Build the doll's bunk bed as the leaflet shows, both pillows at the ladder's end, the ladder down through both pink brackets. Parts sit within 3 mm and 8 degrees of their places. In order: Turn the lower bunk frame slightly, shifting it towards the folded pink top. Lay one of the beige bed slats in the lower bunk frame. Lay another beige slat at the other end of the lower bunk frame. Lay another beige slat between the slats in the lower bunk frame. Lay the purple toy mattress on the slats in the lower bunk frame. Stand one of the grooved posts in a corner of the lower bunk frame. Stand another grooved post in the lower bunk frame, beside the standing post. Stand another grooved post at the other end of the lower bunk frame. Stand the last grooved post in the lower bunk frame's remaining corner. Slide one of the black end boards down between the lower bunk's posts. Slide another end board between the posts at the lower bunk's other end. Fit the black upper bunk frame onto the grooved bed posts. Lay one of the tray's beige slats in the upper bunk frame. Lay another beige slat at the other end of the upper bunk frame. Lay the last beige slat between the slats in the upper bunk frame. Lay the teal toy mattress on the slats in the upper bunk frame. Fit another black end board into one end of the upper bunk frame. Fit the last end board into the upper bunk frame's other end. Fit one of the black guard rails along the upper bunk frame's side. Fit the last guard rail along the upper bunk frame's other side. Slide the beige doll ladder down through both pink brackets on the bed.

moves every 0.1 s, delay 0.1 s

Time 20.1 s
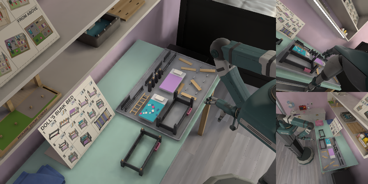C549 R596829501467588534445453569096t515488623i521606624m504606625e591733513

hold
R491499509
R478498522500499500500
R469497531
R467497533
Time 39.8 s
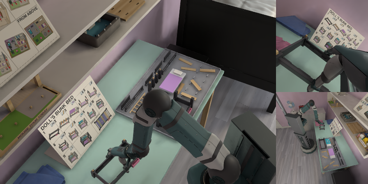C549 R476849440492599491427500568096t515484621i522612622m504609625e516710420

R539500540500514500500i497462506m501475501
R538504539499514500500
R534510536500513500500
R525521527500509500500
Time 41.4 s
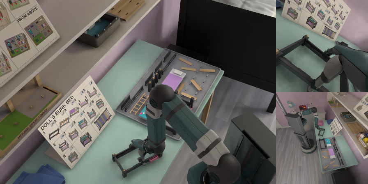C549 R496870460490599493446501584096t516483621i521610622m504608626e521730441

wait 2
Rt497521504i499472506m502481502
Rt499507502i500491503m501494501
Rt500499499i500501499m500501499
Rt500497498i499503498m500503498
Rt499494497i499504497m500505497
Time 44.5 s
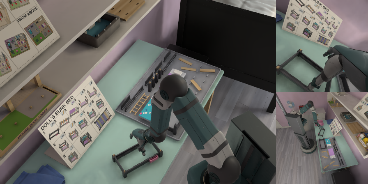C549 R496846460491599493446501584072t515487623i515605623m506544577e529706431

hold
hold
B498500501
B494500502
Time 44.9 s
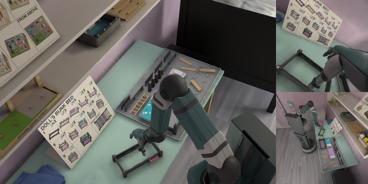C549 R496846460491599493446501584072t515487623i515605623m506543575e529706431

B488500504
B483500506
B479500508
B474500509
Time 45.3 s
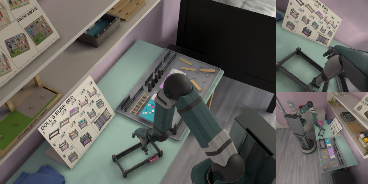C549 R501846462491599492444501583072t515487623i515605623m506543575e535706434

B469500511
B465500512
B461499514
B456499516
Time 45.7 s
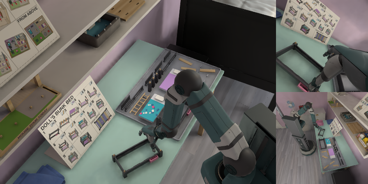C549 R511846466491599492441501581072t515487623i515605623m506543575e546706439

B452499517
B449499518
B445499519
B441499520
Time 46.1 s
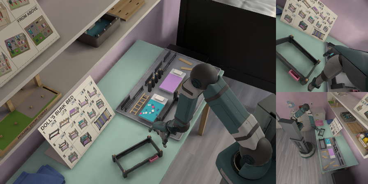C549 R526846473492599492437501577072t515487623i515605623m506543575e562706448

R500500500 B438499522
B436499524
B433498525
B432498525
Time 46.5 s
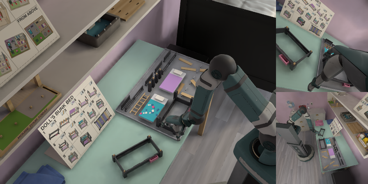C549 R544846482492599491431501573072t515487623i515605623m506543575e582707460

B430498524
B428498524
B426498526
B425498526
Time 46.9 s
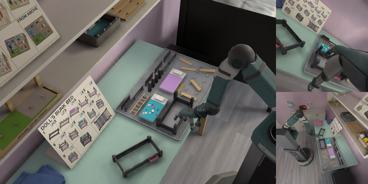C549 R563846495493599490426501567072t515487623i515605623m506543575e603707475

B425498527
B425498527
B425498526
B426498526
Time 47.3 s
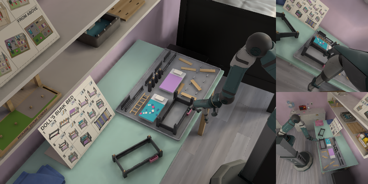C549 R583846509494599490421501561072t515487623i515605623m506543575e624707493

B426498526
B427498526
B429498525
B431498524
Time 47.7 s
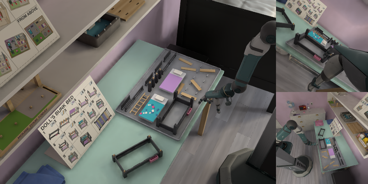C549 R600846525494599489416501554072t515487623i515605623m506543575e642707512

B432498523
B434499523
B438499522
B441499522
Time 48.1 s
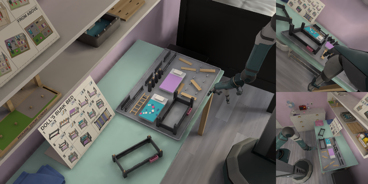C549 R615846541495599489412501548072t515487623i515605623m506543575e658707531

B444499521
B447499519
B450499518
R500500500 B455499516
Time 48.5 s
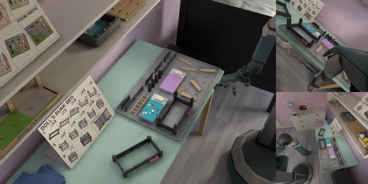C549 R626846553496599489410501543072t515487623i515605623m506543575e669707546

B459499515
B463499513
B467499511
B472499509
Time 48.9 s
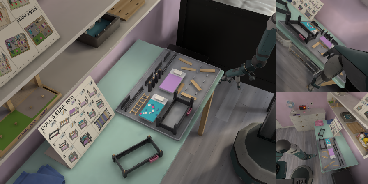C549 R633846563496599489408501539072t515487623i515605623m506543575e677707558

B477500507
B482500505
B487500505
B491500505
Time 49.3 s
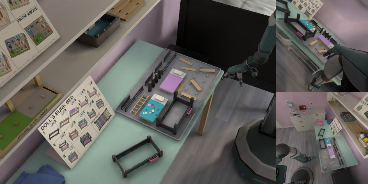C549 R637846569496599488407501537072t515487623i515605623m506543575e681707564

hold
hold
hold
hold
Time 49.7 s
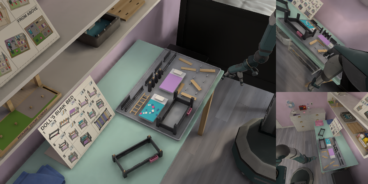C549 R637846569497599489407501537072t515487623i515605623m506543575e681707565

hold
B500500500
hold
hold
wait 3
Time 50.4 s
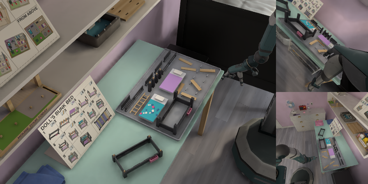C549 R637846569497599489407501537072t515487623i515605623m506543575e681707565

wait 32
R485505505505494500500t500513502i500485502
R471509511510488500500t500517502i500481502
R465511513512486500500t500515501i500483501
R465511513512486500500t500510500i500487500
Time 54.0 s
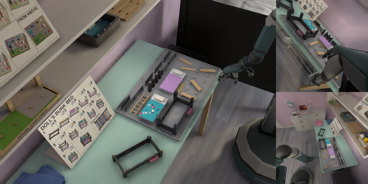C549 R627849573498600500403498523048t515502625i516588625m506543575e678711566

R466510512512486500500t500510499i500488500
R466510512512486500500t500512500i500487500
R466511512512486500500t500511500i500493500
R466511513512486500500t500510500i500495500
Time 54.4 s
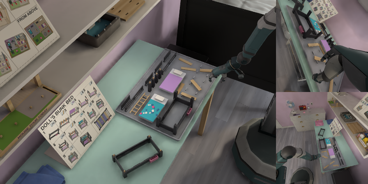C549 R613854579497599517400497501029t515515625i516574625m506543575e673720567

R467511513512486501500t500501500i500496500
R467511512512487501500t501512498i501484497m500500498
R467511512512487500500t500503500i500498500m500501500
R468513512512487500500t500506499i500495499m500501500
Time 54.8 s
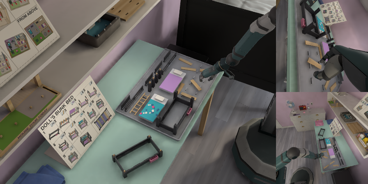C549 R598859586493594533402499481015t516524624i516564624m506543573e669730568

R476520509510490501500t499499500i499507501
R486525505506494501500
R494517501
Rt500499501
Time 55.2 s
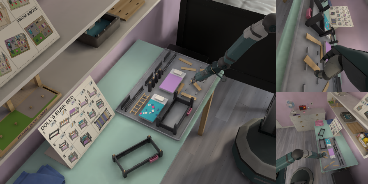C549 R590867589489590542404501471019t515523624i515570625m506544574e666741569

R500500499
R500500500500500500500
hold
R500501500
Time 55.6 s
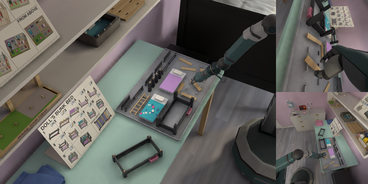C549 R590867589488590542404501471020t515523625i515571625m506544574e666741569

R500506499500500501500
R500512499
R500514499
R501512500
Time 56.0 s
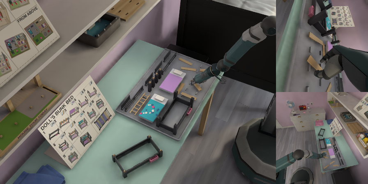C549 R590871589488590542404501471020t515523625i515571625m506544574e665745569

R501507500
hold
hold
Rt500506500i500496501
hold
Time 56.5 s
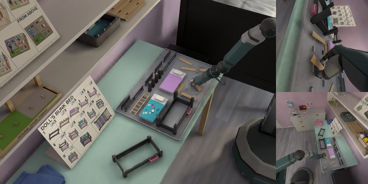C549 R591873589488590542404501471020t515523625i515571625m506544574e665747569

Rt500506500i500495500
Rt500506500i500493500
Ri500493500
Rt500505500i500494500
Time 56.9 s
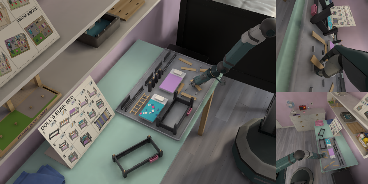C549 R591873589488590542404500471010t515530625i515565626m506544574e665747569

Rt500504498i500495498
Rt501508497i501492497m500500497
R500499500t501512496i502489496
R500493500m500500497
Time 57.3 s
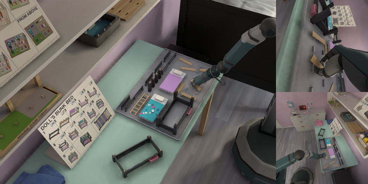C549 R591873589488590542404500471008t515530624i515563626m506544573e665746569

R500487500m500500497
R500480500m500500497
R500474500m500500497
R500466500
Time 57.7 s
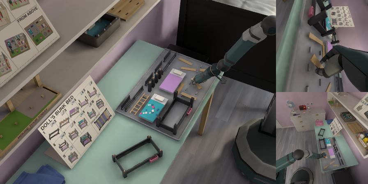C549 R590866589487590542404500471008t515531624i516563625m506544569e666739569

R500461500m500500497
R500459500
R500462500
R501476501m500500497
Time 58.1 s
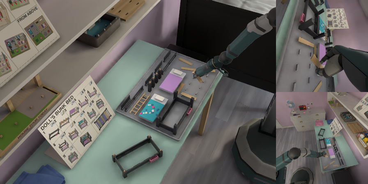C549 R590850589487590542404500471008t515531624i516563625m506544566e671725568

hold
hold
R499500500
hold
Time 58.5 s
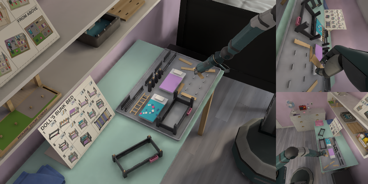C549 R591846589488590542404501471008t515531624i516563625m506544564e671723568

hold
B502500499
B508500498
B518500497
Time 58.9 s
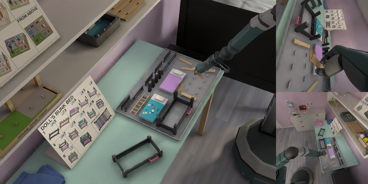C549 R590846589488590541404500471008t515531624i516563625m506544564e671723567

B527500495
B536500493
B544500491
B551499489
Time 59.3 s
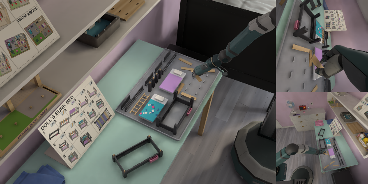C549 R585846580488590542404500472008t515531624i516563625m506544564e664723555

B557499488
B562499489
B566499488
B568499486
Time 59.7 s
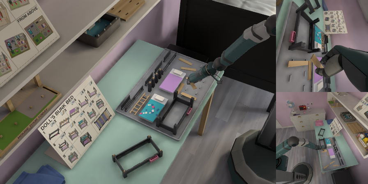C549 R574846563490590542403500476008t515531624i516563625m506544564e652723535

B570499487
B570499487
B568499486
B565499487
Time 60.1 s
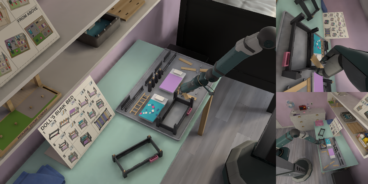C549 R561846544492590543402500480008t515531624i516563625m506544564e637723512

B561499488
B556500489
B550500491
B543500491
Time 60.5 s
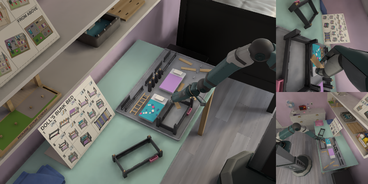C549 R548846527493590543401501483008t515531624i516563625m506544564e624723494

B534500492
B525500494
B516500496
B507500498
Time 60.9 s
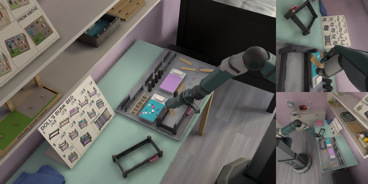C549 R542846519494590543401501486008t515531624i516563625m506544564e618723486

hold
hold
hold
hold
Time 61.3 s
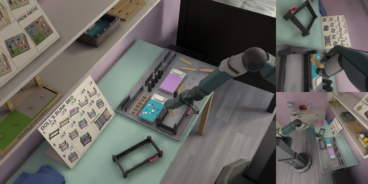C549 R541846519494590543401500486008t515531624i516563625m506544564e618723486

hold
hold
R489500481500496500500
R477500461500493501500
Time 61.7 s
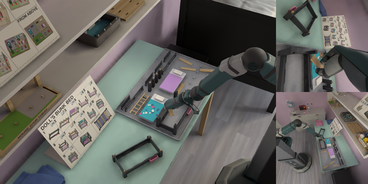C549 R541846518494590543401500485008t515531624i516563625m506544564e617724484

R473500453500492501500
R473500453499492500500
R473500452499492500500
R472500452499492501500
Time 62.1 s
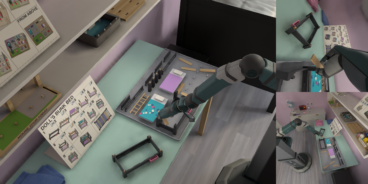C549 R529846499488590541404500473008t515531624i516563625m506544564e613727475

R472500451499492501500
R473501452499492501500
R475505455500493501500
R477511459499494501500
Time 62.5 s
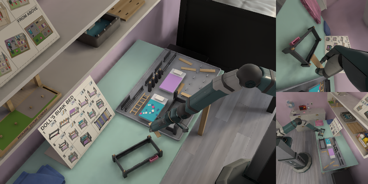C549 R516846479483591539407499462008t515531624i516563625m506544564e609733465

R484522470499496501500
R491532482500497501500
R496537491
R499534497
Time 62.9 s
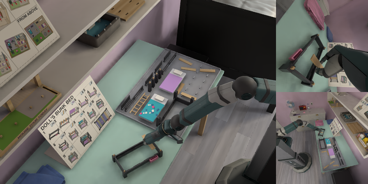C549 R510857469480591537410498457008t515531624i516563625m506544564e606747461

R500522499
hold
hold
hold
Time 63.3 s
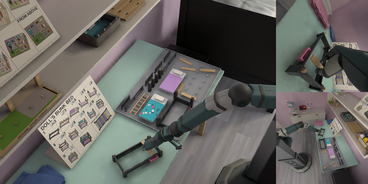C549 R510865468480591537410498457008t515531624i516563625m506544564e605752461

hold
hold
R500503500
R501506500500500499500
R501508500
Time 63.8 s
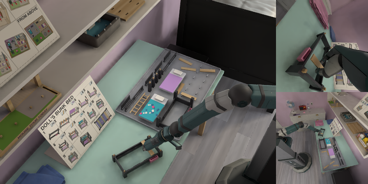C549 R510866468480591537410498457008t515531624i516563625m506544564e605753461

R500508500
R500508500
R500507500
hold
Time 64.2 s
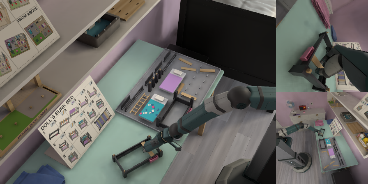C549 R510869468481591537410498457008t515531624i516563625m506544564e605756461

R500502500t502511497m500501499
hold
hold
R500501500
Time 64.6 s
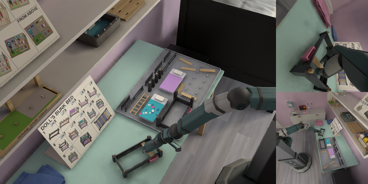C549 R510870468480591537410498457008t516531624i516563625m506545563e605757461

R500503500t501508498i501492498
Rt500503499i500497499
Rt500499500i500501500
Rt500497500i500503500
Rt500495500i500505500
